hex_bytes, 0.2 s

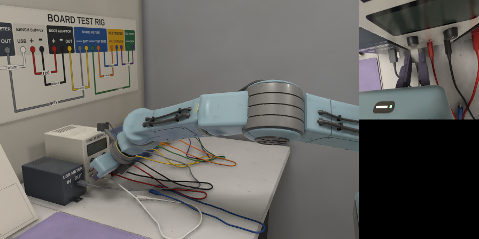R -209 341 779, -64 71 30, 42 0 91, 15. Base. Camera 393, 0 24 97, 100 0 0

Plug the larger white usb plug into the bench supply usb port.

840806840800800800FFB800800800
